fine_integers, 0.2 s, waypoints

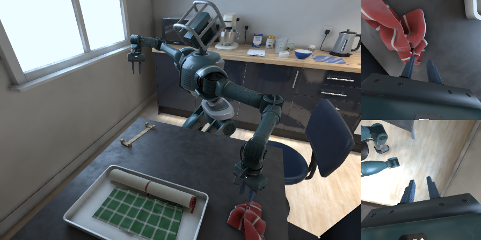R 403 -249 241, 11 14 -98, 99 -9 10, 30. L 96 719 59, -1 6 -100, 28 -96 -6, 32. Base. Camera 466 1124 705, -22 -81 -54, -96 26 0
40257,-24908,24092,-22824,-21034,-2688,3011,9592,71919,5855,-30475,-4323,52,3200,0,0,0

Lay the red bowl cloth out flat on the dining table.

40263,-24906,24084,-22824,-21033,-2686,3011,9459,72080,3898,-30077,-3735,167,3200,10,-19,-1
